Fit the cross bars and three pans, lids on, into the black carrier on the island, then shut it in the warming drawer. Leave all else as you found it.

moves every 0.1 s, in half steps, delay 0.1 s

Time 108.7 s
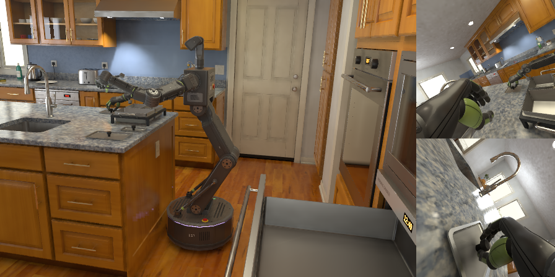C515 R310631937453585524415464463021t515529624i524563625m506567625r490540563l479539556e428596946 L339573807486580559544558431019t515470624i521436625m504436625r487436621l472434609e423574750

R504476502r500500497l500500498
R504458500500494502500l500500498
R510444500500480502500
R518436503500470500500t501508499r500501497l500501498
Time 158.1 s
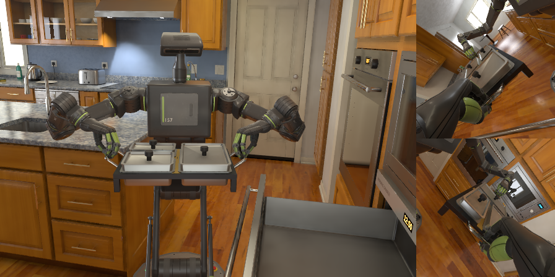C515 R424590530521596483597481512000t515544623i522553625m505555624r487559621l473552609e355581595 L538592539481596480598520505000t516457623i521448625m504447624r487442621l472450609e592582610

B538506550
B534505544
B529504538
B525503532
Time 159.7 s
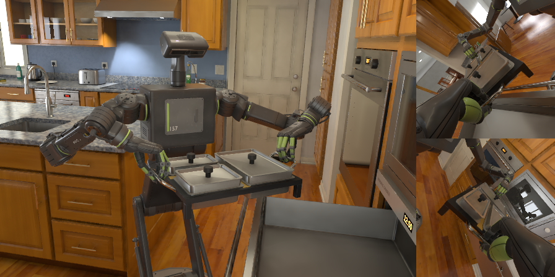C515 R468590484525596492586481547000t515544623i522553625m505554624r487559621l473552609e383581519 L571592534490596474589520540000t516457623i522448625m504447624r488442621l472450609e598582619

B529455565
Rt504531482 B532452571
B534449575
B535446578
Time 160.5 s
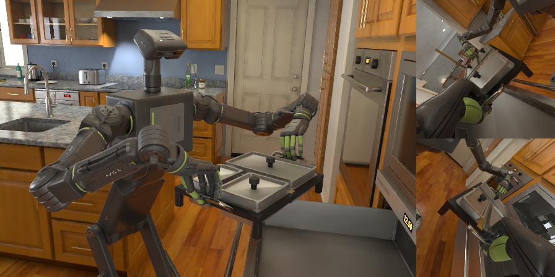C515 R505590448527596504557481580000t515544623i522553625m505554624r487559621l473552609e413581444 L576592538503596472563520575000t516457623i522448625m504447624r488442621l472450609e564582627

B535446578
B534448575
B532451571
B529455567
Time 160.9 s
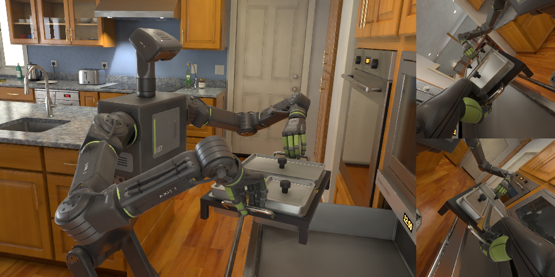C515 R530590436525596510537481591000t515544623i522553625m505554624r487559621l473552609e442581411 L577592541509596474543520588000t516457623i522448625m504447624r488442621l472451608e545582625

B526459561
B523463554
B520467547
Rt504530483r501490495 B517472539
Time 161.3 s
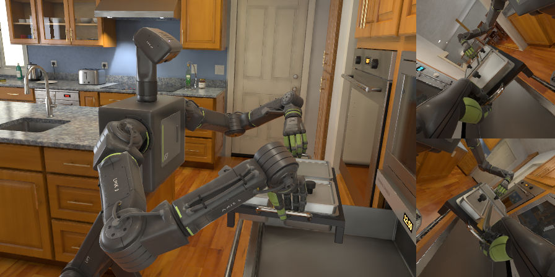C515 R550590433523596514520481596000t515544623i522553625m505554624r487559621l473552609e469581391 L579592544513596476527520594000t516457623i522448625m504447624r488442621l472451608e531582620

B513478531
B509484522
B505490514
hold
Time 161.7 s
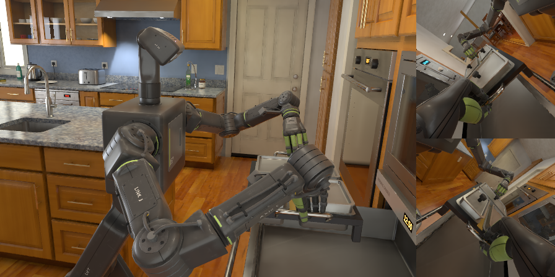C515 R560590431522596516512481597000t515544623i522553625m505554624r487559621l473552609e485581382 L579592544515596477519520596000t516457623i522448625m504447624r488442621l472451608e524582616

hold
hold
Lm501510493
hold
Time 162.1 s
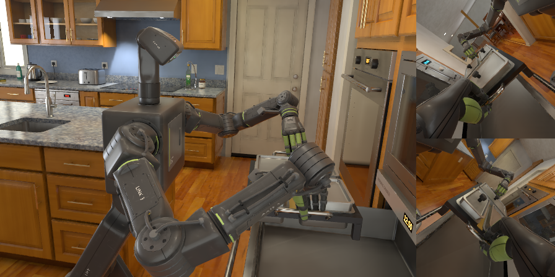C515 R560590432522596516511481598000t515544623i522553625m505554624r487559621l473552609e487581381 L578592546516596477518520596000t516457623i522448625m504447624r488442621l472451608e523582616

hold
hold
hold
Rr501491496l501499500
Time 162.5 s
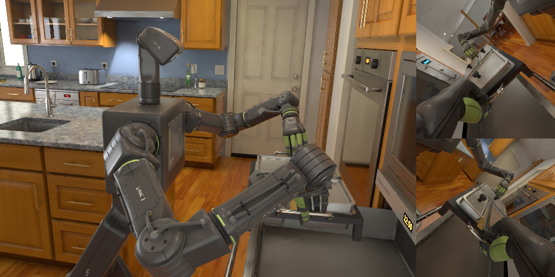C515 R561590432522596516511481598000t515544623i522553625m505554624r487559621l473552609e487581381 L579592545515596477518520596000t516457623i522448625m504447624r488442621l473451608e523582616

hold
R498490500 L500492500
R512496495 L516494495500500500500
R526500491500502500500 L536498491500502500500
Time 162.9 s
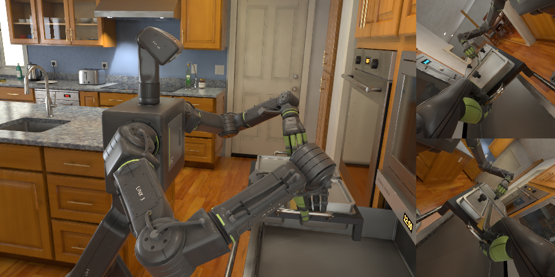C515 R561590432522596516511481598000t516544623i522553625m505554624r487559621l473552609e487581381 L579592545515596477518520596000t516457623i522448625m504447624r488442621l473451608e523582616

R539504488 L553502488500502500500
R545506486500504500500 L561504484500502500500
R547506486500504500500 L565504485500502500500
R547508486500504500500 L563508485500502500500
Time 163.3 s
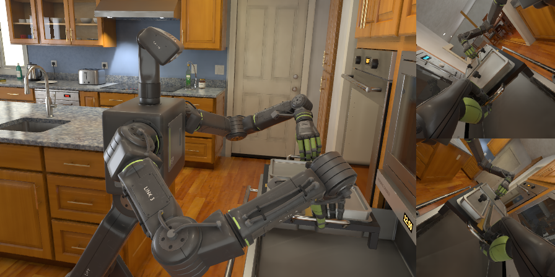C515 R571594429521596516513481597000t516544623i522553625m505554624r487559621l473551609e493582385 L592595541514596477520520596000t516457623i522448625m504447624r488442621l473451608e531583607

R543524486500504500500 L551524488
R532544489500504500500 L536540491500500498500
R514560495 L518558497500500498500
R500568498 L502568500
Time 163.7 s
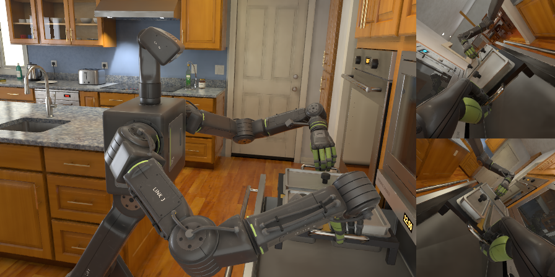C515 R580603426521597516515481597000t516544623i522553625m505554624r487559621l473552609e499584389 L603604538513596477522520596000t516457623i522448625m504447624r488442621l472451608e538582597

R494572500 L496572504
R492572500 L496570504e492526494
R494572500e494526510 L496570502e494524492
R494574500e496524512 L496572502e495526486
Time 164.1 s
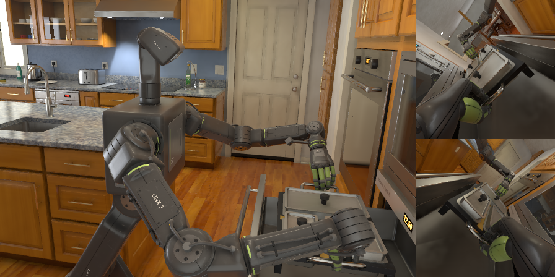C515 R580621426521597516515481597000t516544623i522553625m505554624r487559621l473552609e497591391 L603622538513596477522520595000t516457623i522448625m504447624r488442621l472451608e536589596

R494572500e499526516 L496572504e495526484
R494572500e501528518 L496572504e497526482
R494572500e505526520 L496572504e501524480
R494568500e507524520 L496568504e503518474
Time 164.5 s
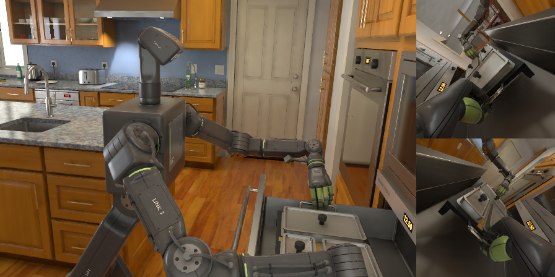C515 R581639426521597516515481597000t516544623i522553625m505554624r487559621l473552609e495597394 L603640538513596477522520595000t516457623i522448625m504447624r488442621l472451608e534596593

R494556500e509518520 L498554502e505514474
R494540500e509512516 L498540502e505510476
R494524500e509508512 L496524504e507506484
R494512500e510504510 L494512504e506504488
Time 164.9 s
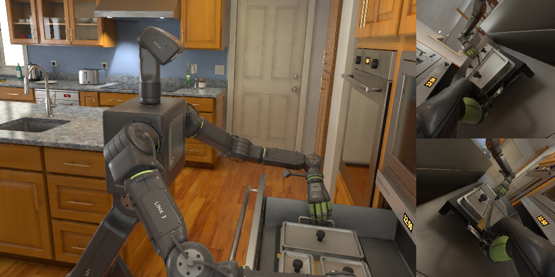C515 R581652426521596516515481597000t516544623i522553625m505554624r487559621l473551609e495602397 L603654538513596477523520595000t516457623i522448625m504447624r488442621l472451608e534600588

R494504500e510502508 L496504502r501508496e506500488
R494498500e510500506 L496498502e508496490
R494498500l501499499e510498504 Le506498494
Re508498502
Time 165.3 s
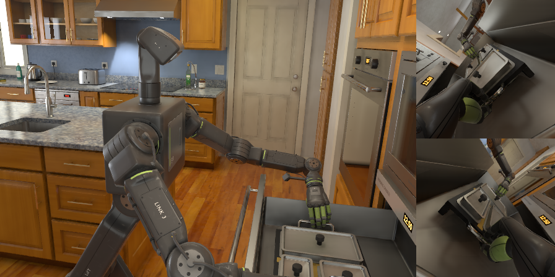C515 R581655426522596516515481597000t516544623i522553625m505554624r487558621l473551609e496603398 L603657538513596477523520595000t516457623i522448625m504447624r488442621l473451608e534601587

hold
L498490502
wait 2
R496504498t502522490i498485494m500496498r501494497l501499500 L496498502t503477489i498515493m500507496r500505498
Rt501507498i499495499m500499500r500498499l500499500 Lt501493498i499505499m500502499r500501499
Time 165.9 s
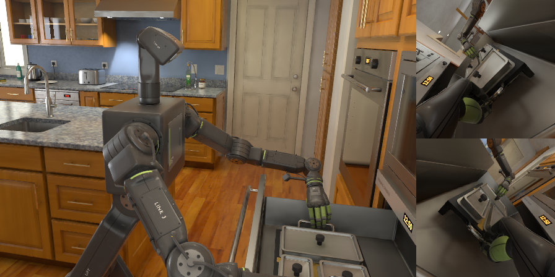C515 R581655427522596516515481597000t515544623i522552625m505553624r487558620l473552608e496603398 L603657538513596477523520595000t516457623i522448625m504447624r488442621l473451608e534601586

Rt500499500i500501500m500501500r500501500l500501500 L496496502t500501500i500499500m500499500r500499500l500499500
Rt500497500i501503499m500504500r500503500l500502500 Lt500503500i499497500m500496500r500497500l500497500
Rt500495500i501507500m500506500r500506500l500505500 Lt500505500i500492501m500495500r500495500l499493500
R494502500t500482500i500515499m500517500r500516500l500518501 Lt500517500i501482499m500483500r500487500l499480501
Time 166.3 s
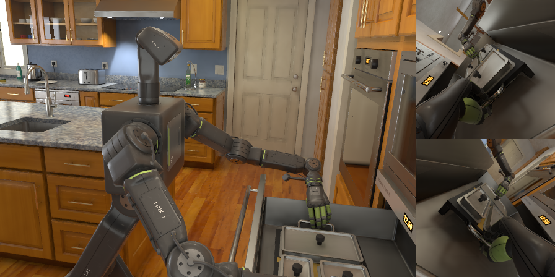C515 R581655426522596516515481597000t515541623i522555625m505556624r487561621l473552608e496603399 L603657538513596477522520595000t516460624i522446626m504444624r488440621l473449608e534601586

Rt500483501i499515500m500515501r500513501l500520500 Lt499517500i499484499m500482500
Ri499510500m500509501r500507501l500513500 Lt499512501i499490499m500489501r500493501l500486501
Ri499503501r500498501l500507500 Li498498500m500498501r500500501l501493500
Rl500502500
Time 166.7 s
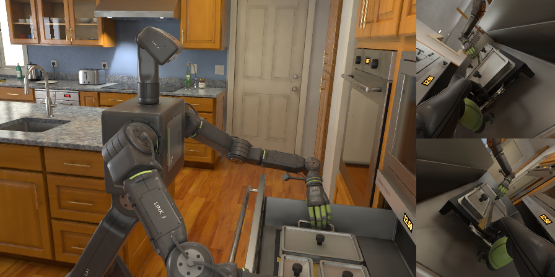C515 R580655426521596516516481597030t515525624i521570625m504571625r487574621l473571609e496603399 L603657538513596477522520595033t515476624i522429625m504428625r488428621l471430609e534601586

Ri500499500 Lm500502500
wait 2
L498496500
R498496500
hold
R498492500 L496492500
R498482500 L496472500
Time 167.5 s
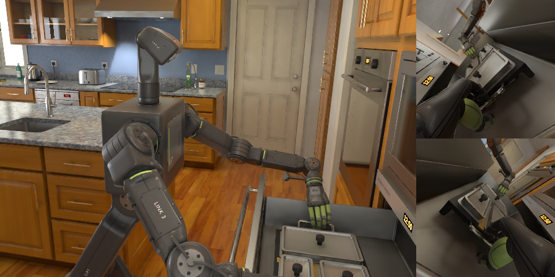C515 R580655426521596516515481597031t515524624i521569625m504570625r487571622l472573609e496603399 L603657538513596477522520596031t515476625i521430625m504430625r488430622l472428609e534601586

R498470502 L496450502
R496458502 L492426502496496502500e495482532
R496446500502502500500 L484414499490490504500e486486543
R496424492508514502500 L472412497480478507500e468500553
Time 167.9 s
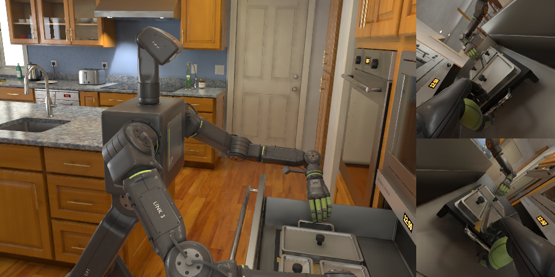C515 R580650426521596516516481597031t515524624i521569625m504570625r487571622l472573609e495602397 L603647538513596476521521596031t515476625i521430625m504430625r488430622l472428609e533599591

R499404484514524503500 L462416494470470509500
R497392474518530503500 L458422496466466509500
R495392468522530505500 L454428500466466509500
R496390462524530505500e477468469 L448434510464468507500
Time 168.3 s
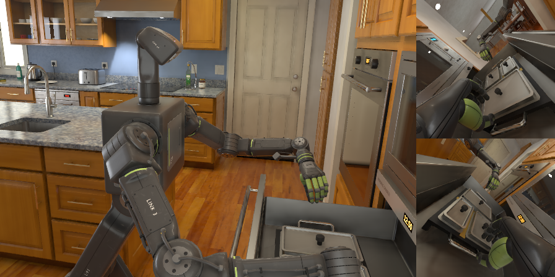C515 R580631423523595521530473591031t515524624i521569625m504570625r487571622l472573609e491597391 L596629537515591461500539592031t515476625i521430625m504430625r488430622l472428609e523600604

R498394462522528503500e479466471 L441442522464470503500
R497402466520524503500e485470477 L434456535466472499500e399500566
R495410470520520503500 L430466545468476495500e391494560
R495416472520518503500 L432474549468478491500e388504539
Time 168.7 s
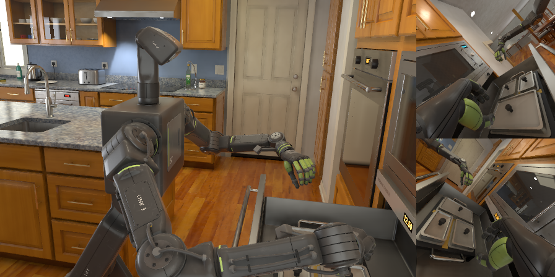C515 R580608415525592531549460577031t515524624i521569625m504570625r487571622l472573609e486590384 L584616541524579444479561576031t515476625i521430625m504430625r488430622l472428609e504602618

R497418470520516501500 L434476549468480489500e385528511
R497424470520514501500 L434480549470482489500e384544489
R497418468520514503500 L422484557470480489500e371552469
R497412468522516503500 L409486566470480489500e356552450
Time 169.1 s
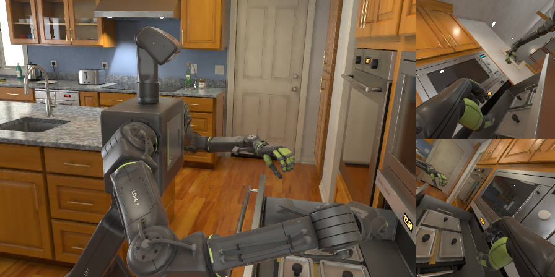C515 R579590409528587541559450564031t515524624i521569625m504570625r487571622l472573609e484585381 L570609551539562432474578557031t515476625i521430625m504430625r488430622l472428609e479606623

R495424472520512501500 L399508566484490489500e368532451
R495444480514508501500 L398534554502502492500e393506464
R498468490508504500500 L402556540516512497500e421484483
L411570530526520499500e440470500
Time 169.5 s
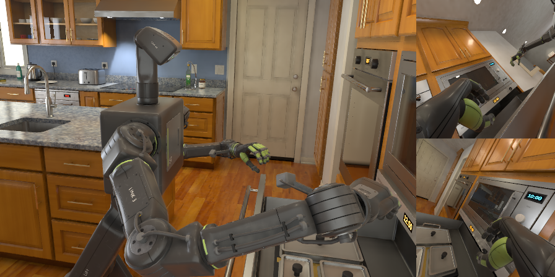C515 R579574403531581550565443551031t515524624i521569625m504570625r487571622l472573609e484581380 L550610564548552430475585546031t515476625i521430625m504430625r488430622l472428609e451612614

L419578523534522505500
L429580515538518512500
L456574498535508519500
L487562483533498525500
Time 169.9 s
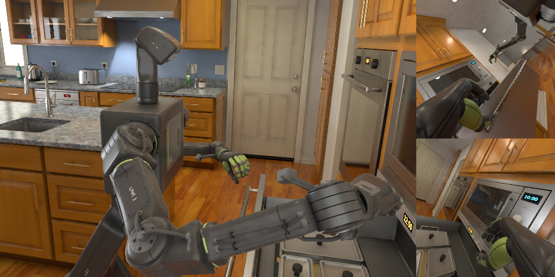C515 R579573403532580551565442549031t515524624i521569625m504570625r487571622l472573609e484580380 L532626569537569437480571567031t515476625i521430625m504430625r488430622l472428609e440605615

L501546482527494523500e513466533
L505530486519494517500e515472529
L502516492510496508500e509484516
L500506498
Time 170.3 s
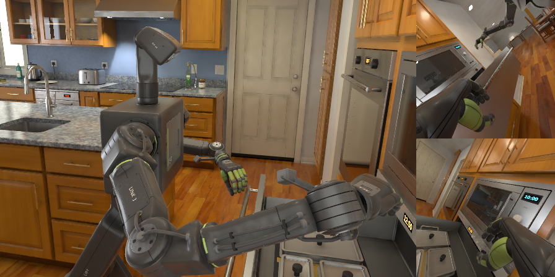C515 R579573403532580551565442550031t515524624i521569625m504570625r487571622l472573609e484580380 L530638566526585454469553579031t515476625i521430625m504430625r488430622l472428609e442598621

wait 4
Ll498501501
R502500500 Ll497501501
hold
R502498502
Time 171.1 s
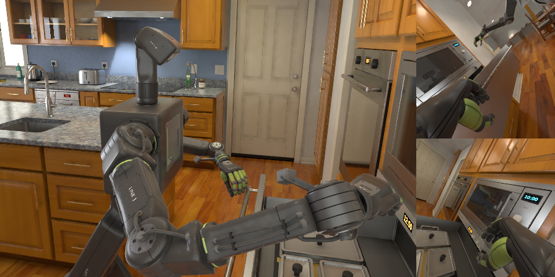C515 R579573403532580551565442550031t515524624i521569625m504570625r487571622l472573609e485581380 L530638566526585455468552579031t515476625i521430625m504430625r488430622l474427609e442598622

R502498502 Ll497501500
Ll496501500
L506504500502498504500t500494500i500504500m500505500r500506500l498506500
L518508497504496506500l499506500
L534512493506494508500t500494500i500505500m500505500r500506500l498507500
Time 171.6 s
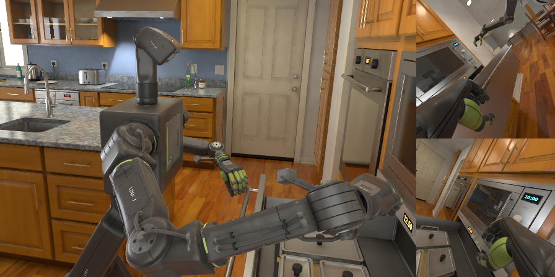C515 R579573403532580551565442550031t515524624i521569625m504570625r487571622l472573609e485581380 L530638565526586456467551580027t515474625i521432625m504432625r488433622l475430609e442598622

L550512490506492508500t500495500i500505500m500505500r500506500l495505500
L564514491504488508500t500495500i500505500m500505500r499505500l493503501
L572514491502486508500t500495500i500505500m500505500r499505500l493503501
L578510491500484506500t500495500i500505500m500505500r499505500l494503501e569498519
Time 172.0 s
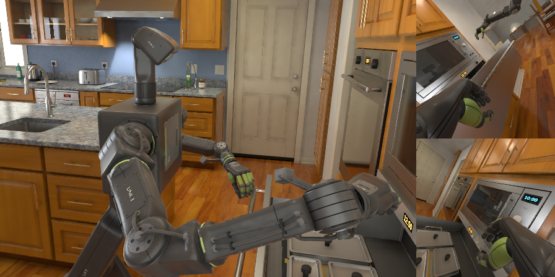C515 R578573403532580551565442550031t515524624i521569625m504570625r487571622l472573609e485580380 L539639563525588460461547579014t515467625i521438625m504438625r488441621l478440608e450597625

L583502487500480502500t500494500i500505500m500505500r499503501l495502501
L587502484498478502500t500494500i500505500m500505500r499503501l494502501
L591502482496476500500t500494500i500505500m500505500r499503500l494502501
L595504480496474500500t500495500i500505500m500505500l495502501
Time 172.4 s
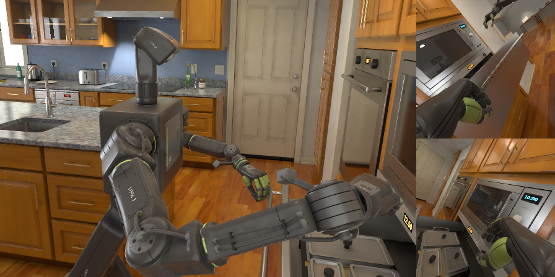C515 R579573403532580551565442550031t515524624i521569625m504570625r487571622l472573609e485580380 L555640558530588463450548573002t515461625i521444626m504444625r488449621l478445608e464597629

L599504478496472500500t500497499m500501500l495502501e582508495
L601504478496472500500t501485494i500507497m500504498e567542471
L599502476496474500500t504470486i499515493m501507496e549584440
L599500474496474498500t505463479i498520490m501510495
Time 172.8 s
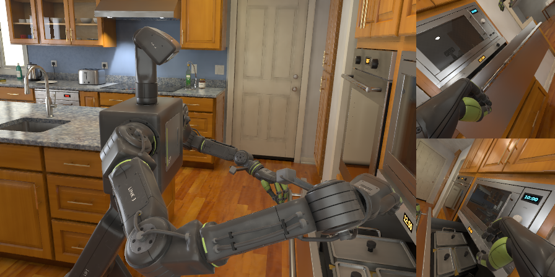C515 R579573403532580551565442550031t515524624i521569625m504570625r487571622l472573609e485580380 L574640552539586468438550561000t515456624i521447625m504448625r488454619l476448608e480600627

L597500472494474498500t504473487i499516493m500507497
L597500470494474498500t503484492i499511495m500504498r499494503
L597500470496474498500t501495497i497505498m499501500
L597500470496474498500t499507501i496497501m500497501
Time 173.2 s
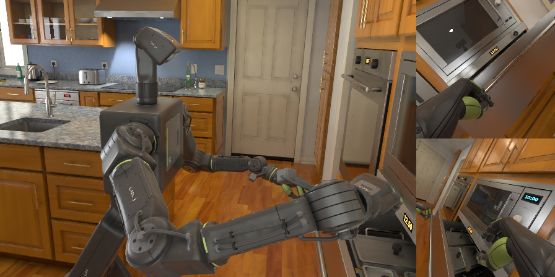C515 R579573403532580551565442550031t515524624i521569625m504570625r487571622l472573609e485580380 L594640546547584473429554546000t515446621i524450624m504452623r488454619l473447609e488620608

L595498468496476498500t499507502i499498501m499496502
L595498468496476498500t499507501i500499501
L595498466496474498500
L595498466496474498500i500499501
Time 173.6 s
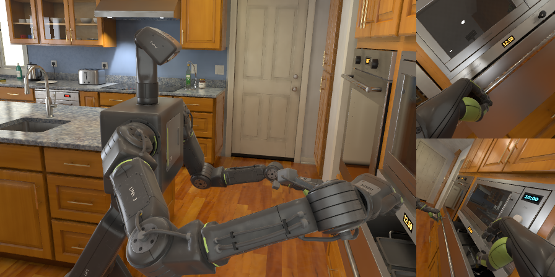C515 R579573403532580551565442550031t515524624i521569625m504570625r487571622l472573609e485580380 L614640541553582480423557530000t514449620i523448626m504454623r488452620l473447609e500628587

L596498464496476498500t498506501e568488401
L585498466498480500500e567474429
L563498473498488500500i501498501m499493503e554472462
L543496486t498506501
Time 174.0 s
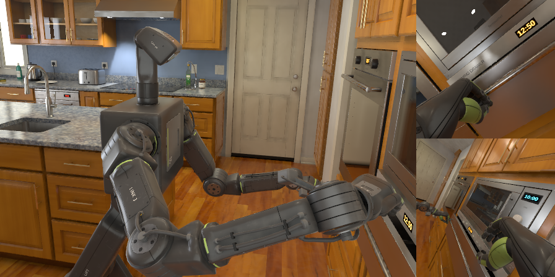C515 R579573403532580551565442550031t515524624i521569625m504570625r487571622l472573609e485580380 L632641534557581488420558516000t515451620i523448626m504454623r488449621l473447609e513627567

L528496493
L524496495500500500500
L524496495
L522496495
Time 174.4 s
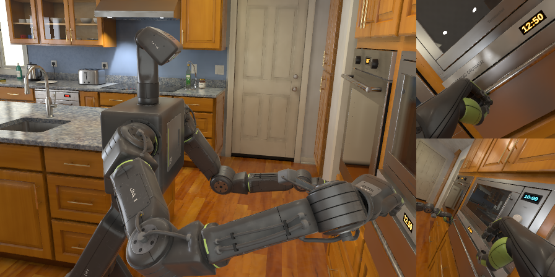C515 R579573403532580551565442550031t515524624i521569625m504570625r487571622l472573609e484580380 L638641532557581488420558515000t515452619i524445627m504454623r488449621l473447609e519623564

L516498497
L510500496m498492504
L510500498
hold
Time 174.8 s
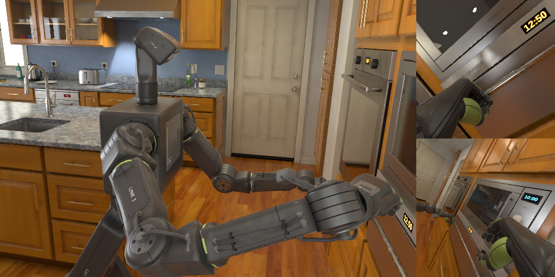C515 R579573403532580551565442550031t515524624i521569625m504570625r487571622l472573609e485580380 L640640532558581489420559514000t516454620i524445627m504456622r488451621l473447609e522621563

Li499501500
hold
hold
L488500504t497504501m497489505r499496501l500499501
L466500509t497513502i501492501m498482505r499491502l498491501
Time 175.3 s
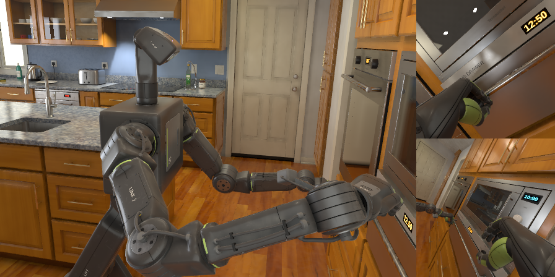C515 R579573403532580551565442550031t515524624i521569625m504570625r487571622l472573609e485580380 L640640532558581489421559514000t516454620i524446627m504457622r488452620l473447609e522621562

L445498514t497526503i502480502m498476504r500483501l498483501e458526536
L427492517t499527502i500478501m499477501r500481500l500480500e450528546
L419484523t500519501i500482500m501484499r501486499l501486500
L417478525t501508500i498489498r500490499l501491499
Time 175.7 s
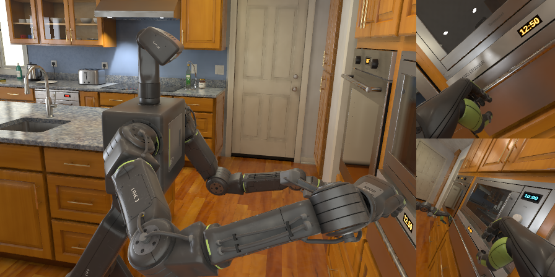C515 R580573403532580551565442550031t515524624i521569625m504570625r487571622l472573609e484580380 L631640534557581489420559515028t512475623i524432629m501432627r487435622l471432610e513627569

L419474527500502502500t501502501i498495498m502498499r500494500l501495499
L419476529t501500501i498500498
L423478529t501499501
L429478525
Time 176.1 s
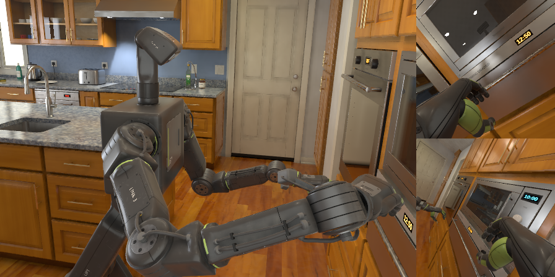C515 R579573403532580551565442549031t515524624i521569625m504570625r487571622l472573609e484580380 L613634540557581488420558515045t513484623i522423627m503424626r487425622l473423609e499631578

L445482522
L461488516
L480492509t501499501m501501500
hold
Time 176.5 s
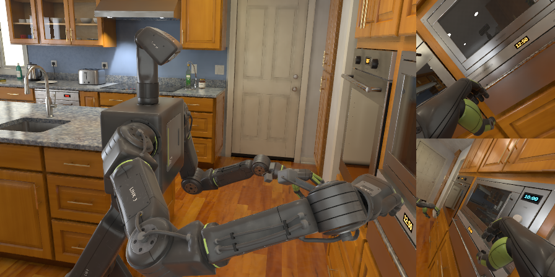C515 R579573403532580551565442550031t515524624i521569625m504570625r487571622l472573609e485580380 L601631545557581488420558515043t514483624i522425626m503424626r487425622l473422609e490633583

Lm501500499
hold
hold
hold
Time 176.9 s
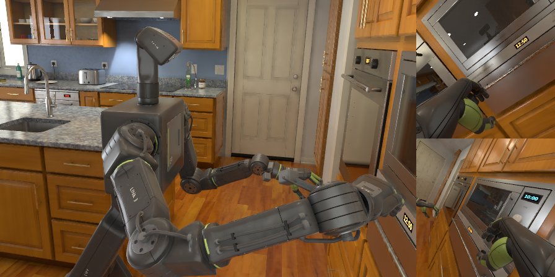C515 R579573403532580551565442550031t515524624i521569625m504570625r487571622l472573609e485580380 L600630545557581488420558515042t515482625i522425626m504425625r487425622l473422609e489633584

hold
L500498504
hold
hold
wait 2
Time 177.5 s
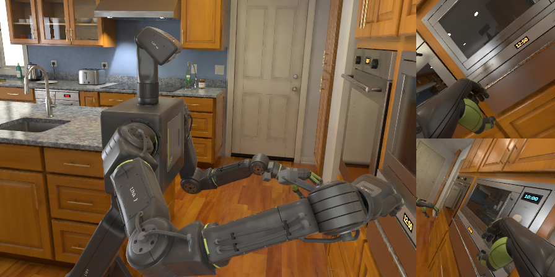C515 R579573403532580551565442550031t515524624i521569625m504570625r487571622l472573609e485580380 L600630545557581488420558515042t515482625i522425626m504424625r487425622l473422609e489633584

hold
hold
hold
hold
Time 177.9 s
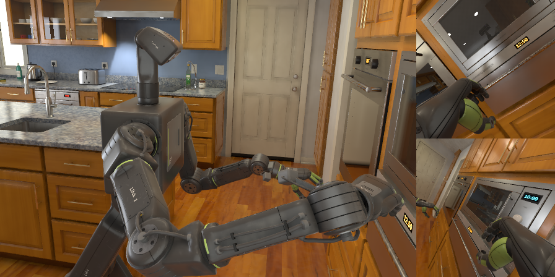C515 R579573403532580551565442550031t515524624i521569625m504570625r487571622l472573609e485580380 L600630545557581488420558515042t515482625i522425626m504424625r487425622l473422609e490633584

hold
hold
hold
hold
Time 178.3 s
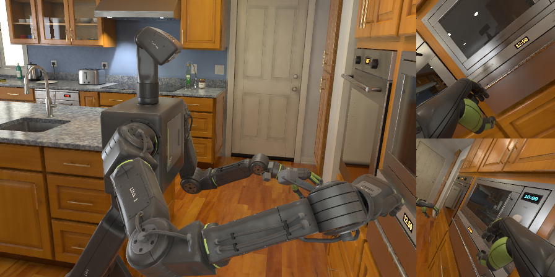C515 R579573403532580551565442550031t515524624i521569625m504570625r487571622l472573609e485580380 L600630545557581488420558515042t515482625i522425626m504424625r487425622l473422609e490633584

done
